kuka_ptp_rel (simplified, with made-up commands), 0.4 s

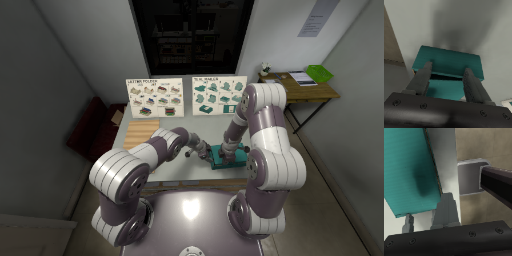R joints 1 25 32 116 -5 13 -90, 325 -198 136, -10 -2 -99, -99 -7 11, 0. L joints -32 29 78 41 61 27 -108, 398 -126 72, 3 -48 -88, 100 7 0, 60. Torso joints 847. Base. Camera 15 -3 865, 61 -2 -80, -4 -100 0

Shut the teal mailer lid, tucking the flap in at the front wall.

R: PTP_REL {A1 0.17, A2 -0.81, A3 1.01, A4 1.45, A5 -0.85, A6 -1.65, A7 0.70}
L: GRIP(60.2)
